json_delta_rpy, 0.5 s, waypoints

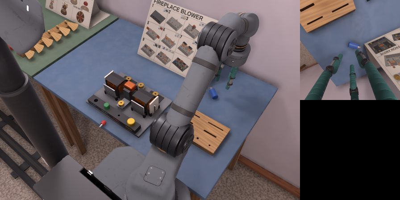R 668 80 112, 6 8 -100, -33 94 5, 51. Base. Camera -145 -198 940, 49 43 -76, 63 -78 -3

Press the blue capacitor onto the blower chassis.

{"arm": {"position": {"x": 3.7, "y": -0.1, "z": -12.6}, "rotation": {"roll": 0.2, "pitch": -0.2, "yaw": -0.1}}, "base": {"forward": 0.1, "left": 0.0, "turn_left": 0.0}}
